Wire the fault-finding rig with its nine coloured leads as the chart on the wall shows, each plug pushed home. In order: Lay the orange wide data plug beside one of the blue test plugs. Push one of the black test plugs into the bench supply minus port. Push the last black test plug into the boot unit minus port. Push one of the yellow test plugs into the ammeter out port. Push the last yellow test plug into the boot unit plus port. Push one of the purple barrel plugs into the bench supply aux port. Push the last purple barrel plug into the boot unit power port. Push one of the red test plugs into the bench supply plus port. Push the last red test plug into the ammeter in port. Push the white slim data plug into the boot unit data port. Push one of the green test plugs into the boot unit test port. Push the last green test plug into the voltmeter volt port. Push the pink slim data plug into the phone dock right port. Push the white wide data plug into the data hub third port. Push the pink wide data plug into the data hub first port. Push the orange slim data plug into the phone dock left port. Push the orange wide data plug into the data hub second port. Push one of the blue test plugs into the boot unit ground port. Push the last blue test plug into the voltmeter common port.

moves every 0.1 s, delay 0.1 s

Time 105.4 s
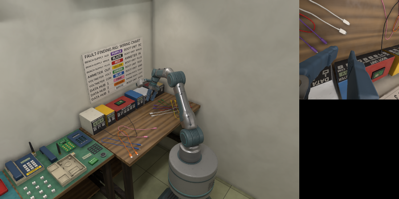C531 R499747659467593483416463461032e548661583

R558499539501515500500
R558501539501514500500
R558503539501514500500
R557509539501513500500
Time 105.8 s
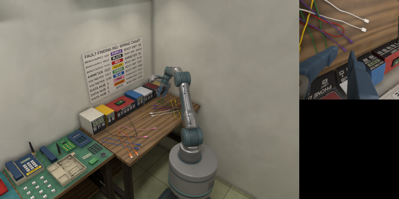C531 R523747676463593491410462480032e559666591

R556516538501511500500
R550528534501507499500
R543537528501504499500
R527538518
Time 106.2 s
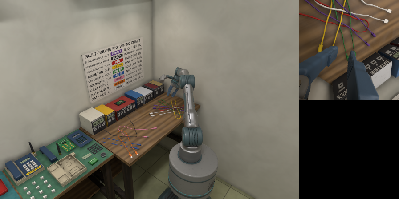C531 R545759692463593496408462490032e569678602

R514531508501501500500
R503516501
R500504499
R499499499
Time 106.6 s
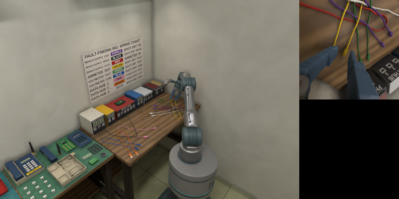C531 R549767694462593496408462491032e571682605

R500499499
R500500499500501500480
R498504498500506500500
R497509498500510500500
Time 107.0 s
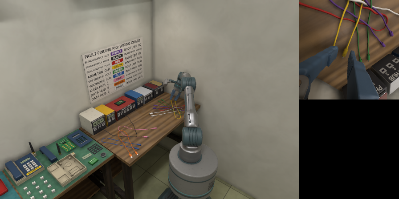C531 R549768694462593498408462494029e571682605

R497511497500509499500
R498511498500506499500
R499510498
R500508498
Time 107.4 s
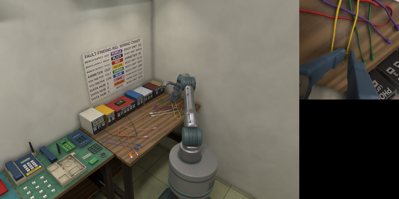C531 R547774694463593501407463503012e570681604

R500506499
R500505499
R500503499
hold
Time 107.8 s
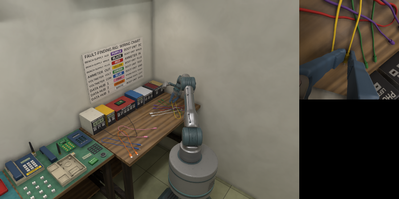C531 R548775694463593501407463503011e570682604

R500503499500500500497
hold
R500503499500500501497
R500503499500500501497
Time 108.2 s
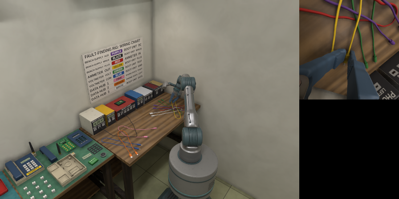C531 R548775694463593502407463503010e570682604

hold
hold
hold
hold
